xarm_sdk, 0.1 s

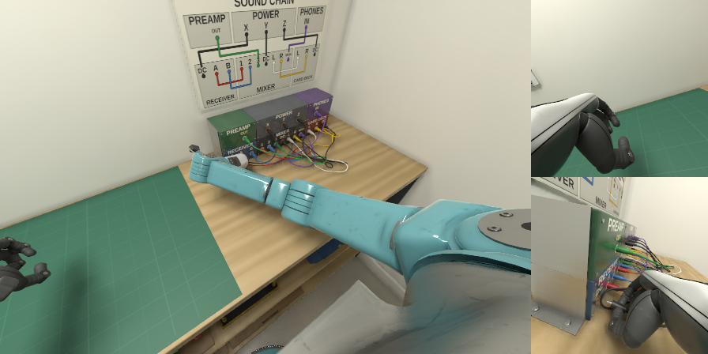R 661 -246 14, 50 -13 -86, -7 -99 11, 0, tips 18 38 105, 19 57 107, 7 45 63. L 525 242 119, 38 -28 -88, -90 -32 -29, 12, tips 17 -28 107, 17 -66 108, 6 -44 74. Base. Head -33 45. Camera 150 -44 510, 59 -39 -71, -55 -84 0
right.set_servo_cartesian([660.6, -245.6, 14.1, 172.8, -30.3, -0.4])
right.set_gripper_position(0)
right.move_thumb(18.4, 37.8, 105.1)
right.move_index(18.5, 57.4, 107.0)
right.move_middle(6.7, 44.8, 62.9)
left.set_servo_cartesian([525.2, 242.0, 119.0, -161.8, -22.1, -77.6])
left.set_gripper_position(105)
left.move_thumb(17.5, -28.1, 106.7)
left.move_index(17.5, -66.2, 107.8)
left.move_middle(6.0, -43.6, 73.8)
base.move(0.0, 0.0, 0.0)
head.move(-33.1, 45.0)

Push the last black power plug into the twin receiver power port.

right.set_servo_cartesian([662.2, -246.0, 13.0, 173.2, -30.6, -0.3])
right.move_thumb(20.9, 57.8, 91.6)
right.move_index(23.0, 36.9, 93.5)
right.move_middle(6.7, 45.8, 60.9)
left.set_servo_cartesian([525.3, 241.6, 119.3, -161.8, -22.1, -77.6])
left.set_gripper_position(103)
left.move_thumb(16.7, -28.0, 106.7)
left.move_index(17.1, -66.4, 107.6)
left.move_middle(5.7, -43.9, 73.8)
head.move(-33.2, 45.0)
